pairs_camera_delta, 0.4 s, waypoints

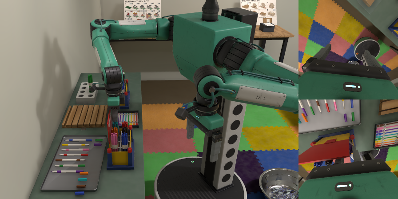R -150 82 1293, 1 88 48, -4 -48 88, 25. L 155 136 859, 0 88 48, -44 -43 79, 110. Base. Camera 850, 0 -88 -48

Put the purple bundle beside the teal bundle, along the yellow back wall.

R: position x=+0 y=+10 z=+5 rotation rx=+0.0 ry=-0.2 rz=+0.4 grip=-25 | L: position x=+0 y=-1 z=+0 rotation rx=-0.1 ry=+0.0 rz=+0.0 | base forward=+0 left=+0 turn_left=+0.0
